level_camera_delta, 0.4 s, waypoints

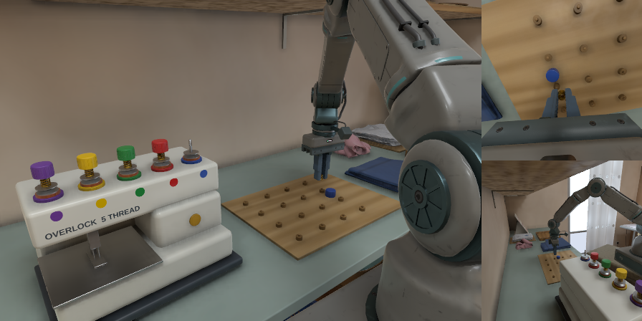R 221 351 852, 0 100 1, -90 0 -44, 13. Base. Camera 418, -1 34 94, 100 2 0

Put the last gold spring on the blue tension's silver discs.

R404410421499549500494 B500500500
